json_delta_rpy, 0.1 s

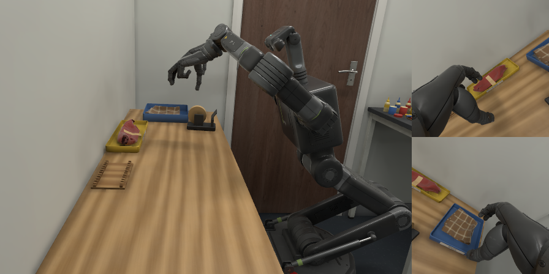R 530 -280 1033, 17 9 -98, 98 1 17, 80, tips 15 -1 124, 24 94 125, 6 94 125, -10 41 66, -21 39 60. L 567 71 1023, 16 -11 -98, -98 10 -17, 80, tips 15 1 124, 24 -94 126, 7 -94 125, -10 -41 66, -21 -39 60. Base. Camera 570 1306 1231, -7 -95 -32, -100 6 6

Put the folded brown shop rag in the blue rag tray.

{"done": true}
